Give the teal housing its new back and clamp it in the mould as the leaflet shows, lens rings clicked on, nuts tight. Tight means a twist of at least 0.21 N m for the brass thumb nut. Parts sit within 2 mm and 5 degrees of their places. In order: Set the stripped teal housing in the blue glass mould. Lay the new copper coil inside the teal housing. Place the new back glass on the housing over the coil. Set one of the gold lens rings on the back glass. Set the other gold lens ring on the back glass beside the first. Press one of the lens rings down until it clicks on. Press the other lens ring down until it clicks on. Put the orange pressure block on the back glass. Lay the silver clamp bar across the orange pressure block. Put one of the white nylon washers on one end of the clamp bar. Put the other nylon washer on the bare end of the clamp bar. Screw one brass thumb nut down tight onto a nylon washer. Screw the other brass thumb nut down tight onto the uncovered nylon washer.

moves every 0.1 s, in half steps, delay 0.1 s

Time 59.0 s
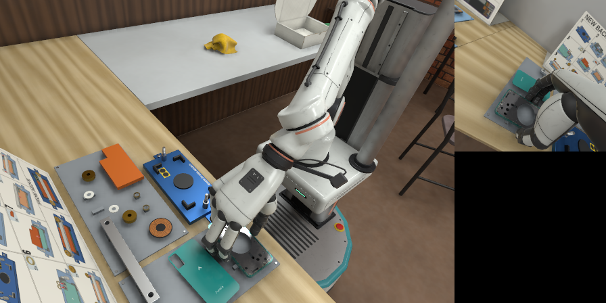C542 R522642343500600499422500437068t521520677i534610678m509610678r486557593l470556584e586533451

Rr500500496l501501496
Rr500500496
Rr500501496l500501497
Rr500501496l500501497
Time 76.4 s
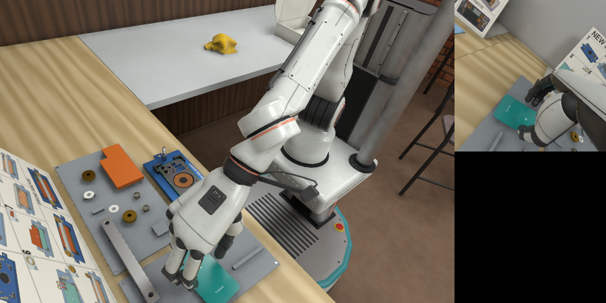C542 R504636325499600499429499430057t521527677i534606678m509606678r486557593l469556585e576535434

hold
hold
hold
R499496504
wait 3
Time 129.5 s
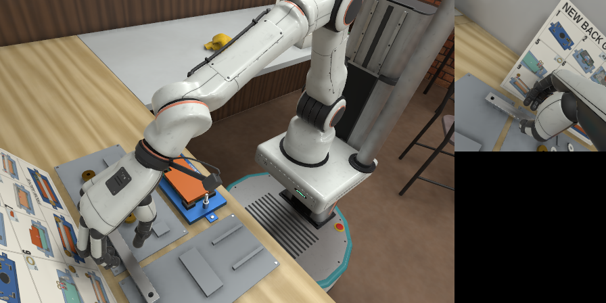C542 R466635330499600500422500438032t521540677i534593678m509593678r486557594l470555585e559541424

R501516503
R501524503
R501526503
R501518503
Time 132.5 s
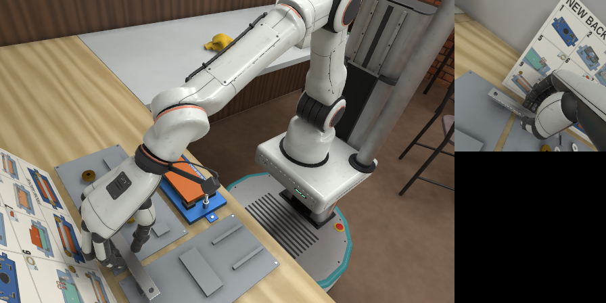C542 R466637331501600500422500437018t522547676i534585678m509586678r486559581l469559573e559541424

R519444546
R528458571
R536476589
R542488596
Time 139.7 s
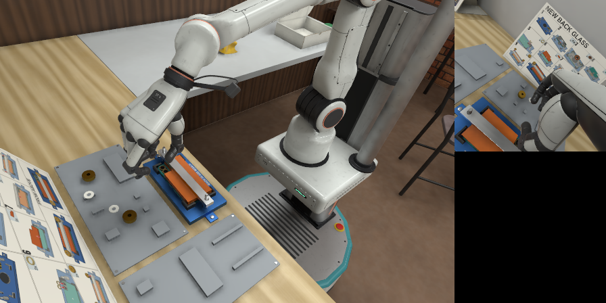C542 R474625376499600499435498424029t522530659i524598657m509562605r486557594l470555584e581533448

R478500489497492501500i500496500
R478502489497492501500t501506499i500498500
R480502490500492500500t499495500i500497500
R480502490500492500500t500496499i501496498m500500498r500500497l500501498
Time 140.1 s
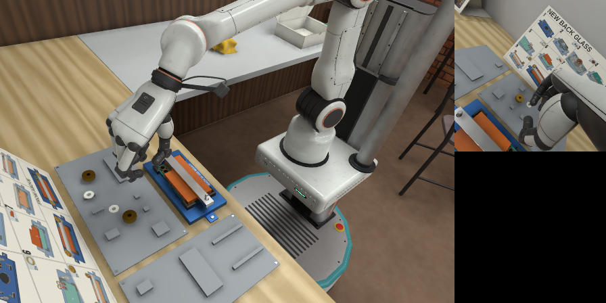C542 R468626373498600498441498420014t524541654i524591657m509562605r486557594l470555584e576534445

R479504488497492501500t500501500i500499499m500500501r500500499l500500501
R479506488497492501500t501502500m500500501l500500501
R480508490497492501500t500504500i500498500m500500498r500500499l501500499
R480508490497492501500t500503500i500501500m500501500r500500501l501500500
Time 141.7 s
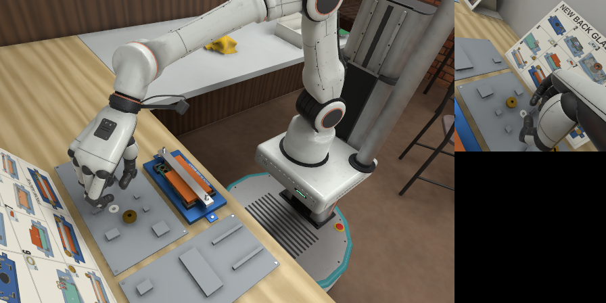C542 R453638364498600496459496409012t524543654i525591656m509562605r486557594l470556584e553541436

R487520495497494501500
R489518496497496501500
R489518496499496502500
R493512495
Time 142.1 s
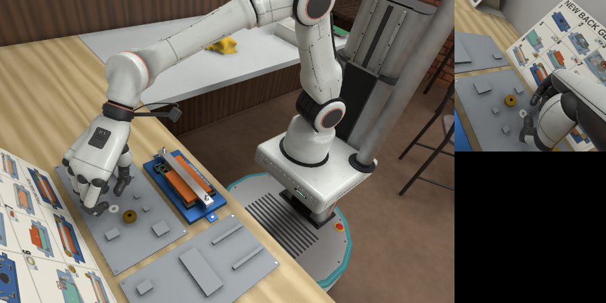C542 R450642362498600495463495407012t524543654i525591656m509562605r486557594l470556584e548543435

hold
hold
R501498503
hold
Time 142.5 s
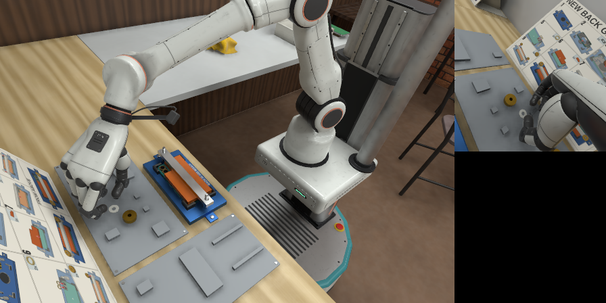C542 R449644361498600495464495407012t524543654i525591656m509562605r486557594l470556584e546544434

R504504500
R511508498500498500500
R514516497
R511520498
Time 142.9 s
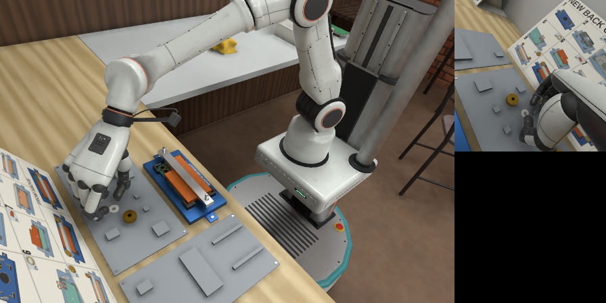C542 R450645361498600495464495407012t524543654i525591656m509562605r486557594l470556584e547544434

R507518498
R504512500
hold
R502504501
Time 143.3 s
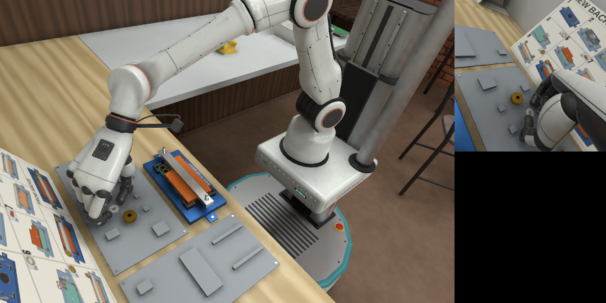C542 R451648361498600495464495407012t524543654i525591656m509562605r486557594l470556584e546544433

Rt501500501
hold
Ri500499500
Rt500504501i500495500
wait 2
Rt500502501i500495501
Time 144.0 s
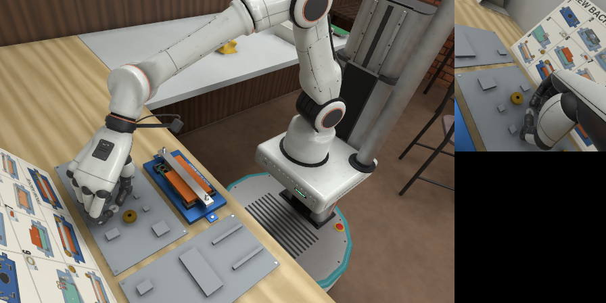C542 R451648361498600495464495407007t524546654i525587656m509562605r486557594l470556584e546544433

hold
Rt500502500i500495500
Rt500503500i501495500
Rt500500499i500498499
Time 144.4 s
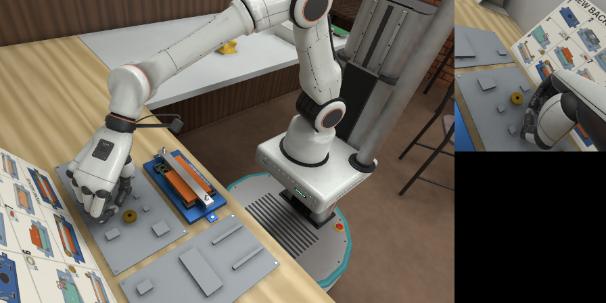C542 R451648361498600495464494407004t524547655i525583657m509562605r486557594l470556584e546544433

Rt501502498i501496498m500500497r500500497l501500498
Rt501503498m500499495r500500496l501501496
Rr500500496
Rm500500495r500500496l501501496
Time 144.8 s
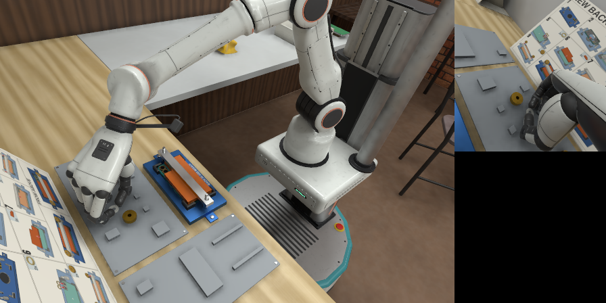C542 R451648361498600495464494407004t524547654i526583656m509561601r486557591l470556582e546544433

Rm500500495r500500496l500501497
Rr500501496l500501497
Rm500500496r500501496l500501497
R504498501
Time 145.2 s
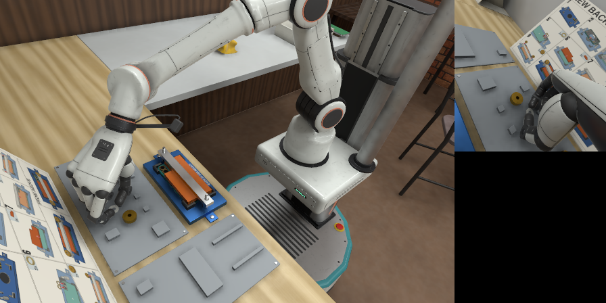C542 R451648361498600495464494407004t524547654i526583656m509561596r486558586l470558578e546544433

R504490501m500501497r499501497l500501497
R502478501
R501464503t500504499m500502498r499502498
R503448508500502500500
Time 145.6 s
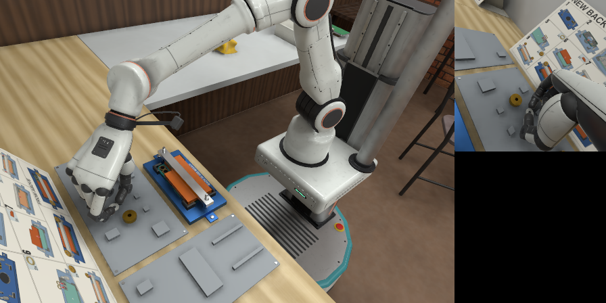C542 R451646361498600495464495407004t525547654i526583656m509562593r486558582l469559574e547544434

R507436516500506500500
R520442538500514500500
R534460561500522500500
R541474576500526500500
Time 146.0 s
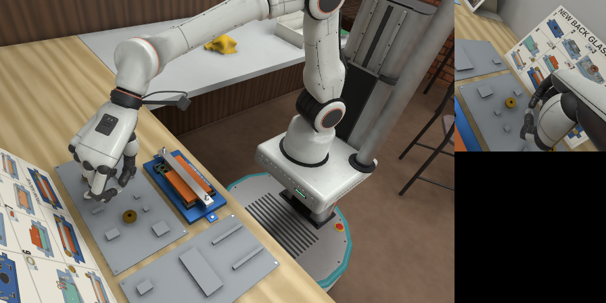C542 R454634366497600495457494410005t524547654i526583657m509563592r485560582l469559574e554540437

R542486579501528498500
R544494579501528498500
R545498582503528499500
R544500579503528499500
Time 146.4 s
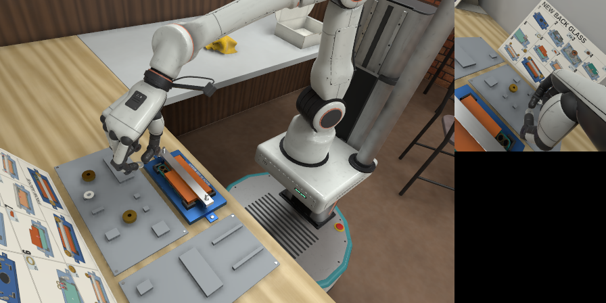C542 R463631383496600494439493421005t524547654i526583657m509563592r485560582l469559574e572534445

R543502577503528499500
R535502565503524499500
R528504549503518497500
R517506533503510497500
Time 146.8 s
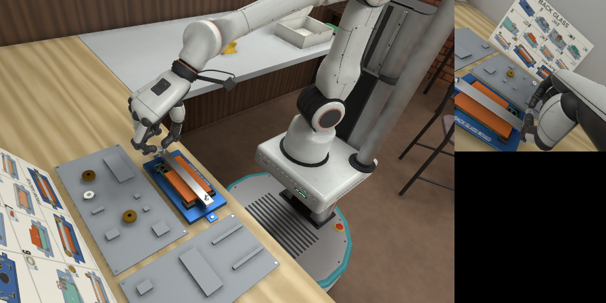C542 R471631397495600495426492433005t524547655i526583657m509563592r485560582l469559574e588533451

R510510519503506499500
R506510511
hold
hold
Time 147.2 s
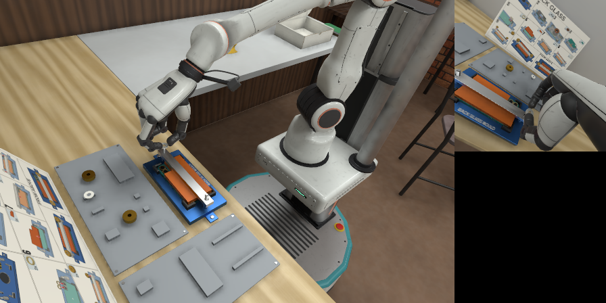C542 R473633402495600496422494437005t524547654i526583657m509563592r485560582l469559574e592533452

R500500500503500499500
hold
hold
R499504502
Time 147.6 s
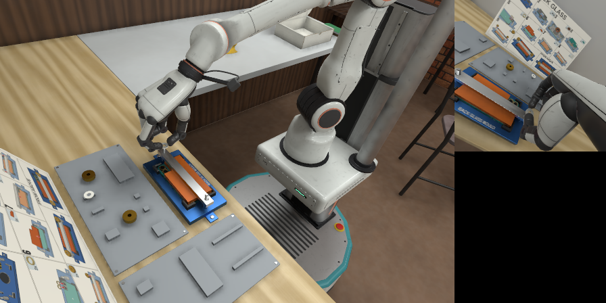C542 R473633402496600497422495437005t524547655i526583657m509563592r485560582l469559574e592533451

R497510503
R497518501
R500524500
R502522501
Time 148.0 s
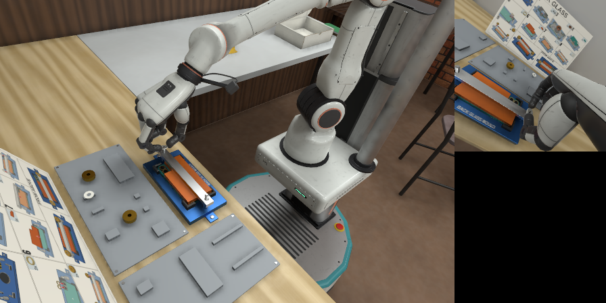C542 R473636402496600497422495437005t524547654i526582656m509563592r485560582l469559574e591533451

R502514501
R502504501499500502500
hold
hold
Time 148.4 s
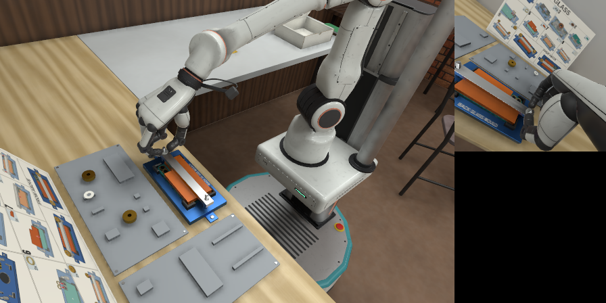C542 R473639402495600497422494437005t524547654i526583657m509563592r485560582l469559574e589533451

R500498500t500503499i500497499
Rt500501500i500499500
Rt500499500i500501500
Rt500498500i500502500
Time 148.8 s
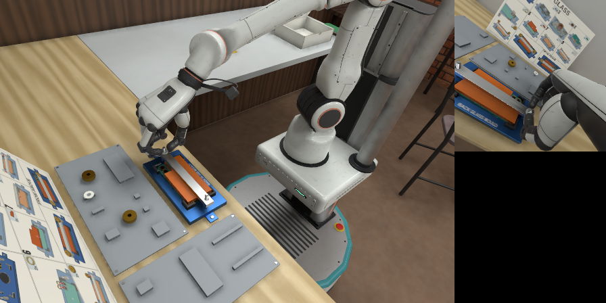C542 R473639402495600497422494437005t524547655i526583657m509563592r485560582l469559574e590533451

R500498500t500497500i500503500
R500496500i499505500m500499505r500498503l500499502
R499494502t500499500m500499508r500498506
R499488502m500499510r500499505l501497505
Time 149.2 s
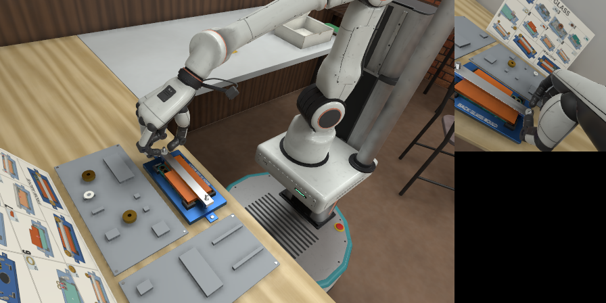C542 R473638402495600497422494437009t524544655i525586657m509563593r485559582l469559575e590533451

R502476501m500499508r500500503l501499504
R502466501t500501500r500500503
R500466500m499500503r500500503l500500502
R500472500r500500503l500500502
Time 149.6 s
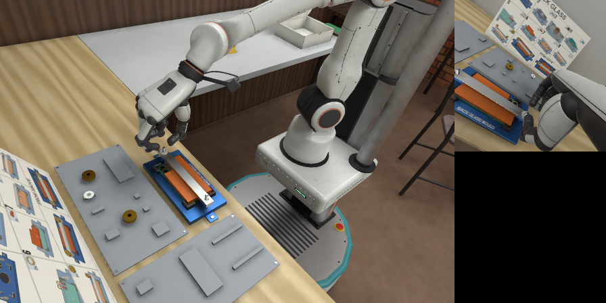C542 R473633402495600497422494437009t524544655i525589657m509561604r486558589l469557580e592533451

R500482500r500500503l500500502
Rr500500503l501500502
Rl501500502
Rr500500502
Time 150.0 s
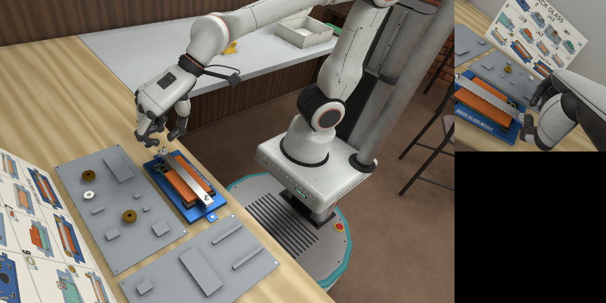C542 R473630402495600497422494437009t524545655i525589657m509561605r486558592l469556583e593533452

R500500500500502500500t500498500i500502500l501499502
R495500496500508500500
R488500491500514500500
R482500485500522500500
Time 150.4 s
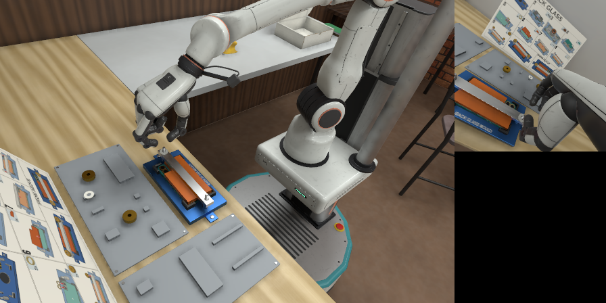C542 R472630402495600497420494441011t524543655i525591657m508562605r486557594l470555585e593533452

R476498480500528500500
R475498477500530500500
R475498475501530503500
R475498475501530503500
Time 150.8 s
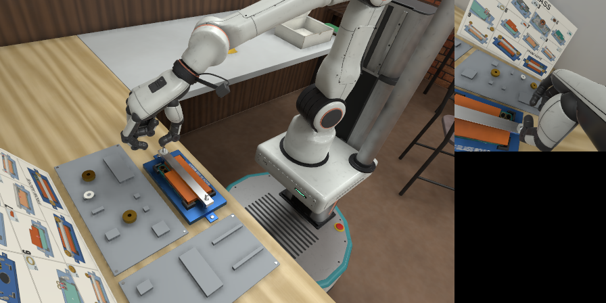C542 R467630397496600498409495459012t524543655i525591657m508562605r486557594l470555585e589533451

R475498477499530502500
R473500476500532500500
R472498474502534501500
R472498474501534503500
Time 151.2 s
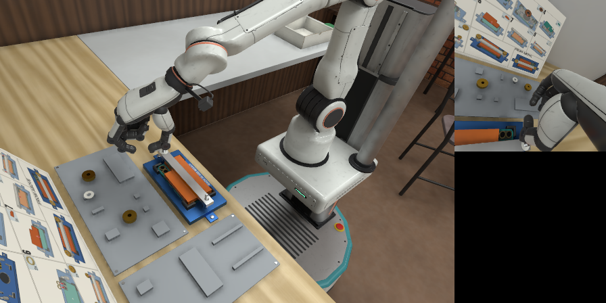C542 R461630392496600499402496481012t524543655i525591657m508562605r486557594l470555585e583533449

R471500476501534503500
R471502476502536501500
R471502476502536501500
R472504474501534503500
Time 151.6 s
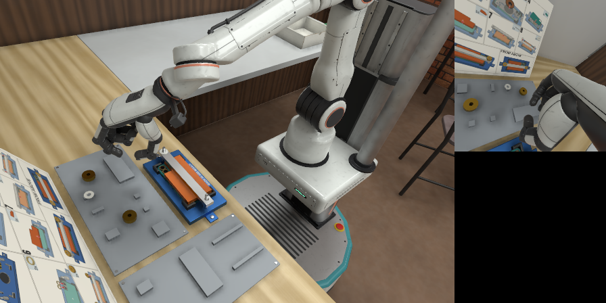C542 R456630387495600500400495505012t524543655i525591657m508562605r486557594l470555585e575534443

R472506474501534503500
R472508474502536501500
R471512476502534501500
R473516476500534500500
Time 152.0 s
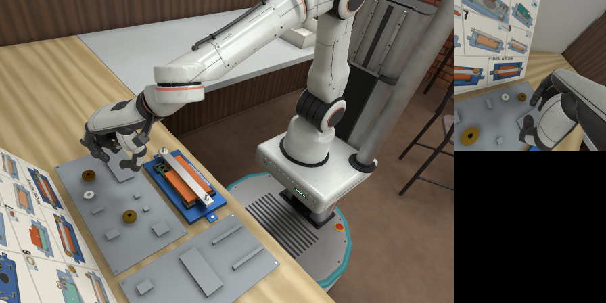C542 R449631381495600502405494531012t524543655i525591657m508562605r486557594l470555585e564537434

R473518476500534500500
R471522476502534501500
R471528476502534501500
R475528477500530500500
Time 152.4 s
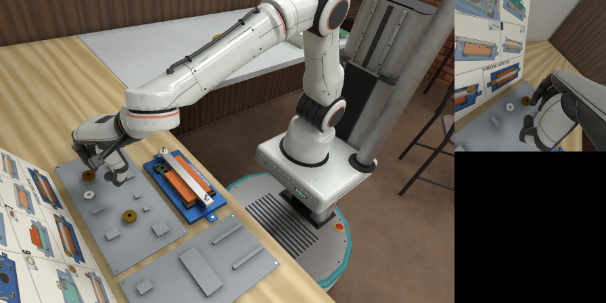C542 R442636375496600504418494557012t524543655i525591657m508562605r486557594l470555585e553544423

R481522484500524500500
R487514490500518500500
R490510492500512500500
R493506495499506502500
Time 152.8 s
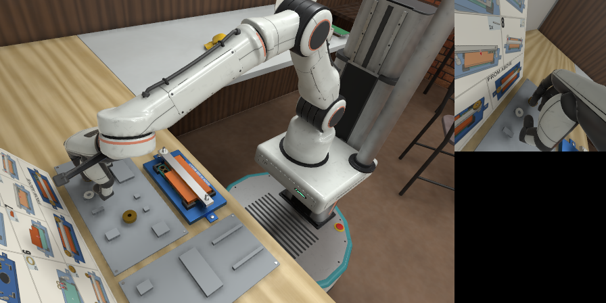C542 R438641372497600504430495571012t524543655i525591657m508562605r486557594l470555585e544552415

R498502499
R502500501500500500500
R502498501
hold
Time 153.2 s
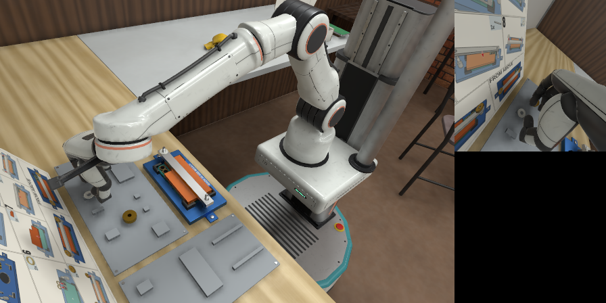C542 R437642371496600504431494572012t524543655i525591657m508562605r486557594l470555585e543554413

R498502499
R493508495
R492514493
R493520495
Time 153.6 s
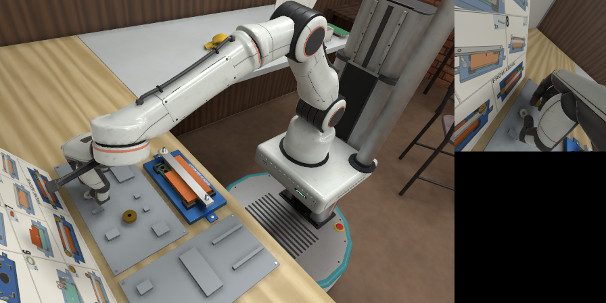C542 R436643370496600505431494572012t524543655i525591657m508562605r486557594l470555585e542555412

R497520497
R498514499
R500504500
hold
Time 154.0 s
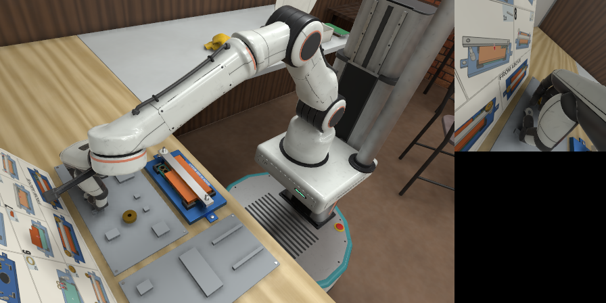C542 R435647370497600505431494572012t524543655i525591657m508562605r486557594l470555585e540556411

hold
Rt500504500i500497500
Rt500506500i500494500
hold
Ri500494499
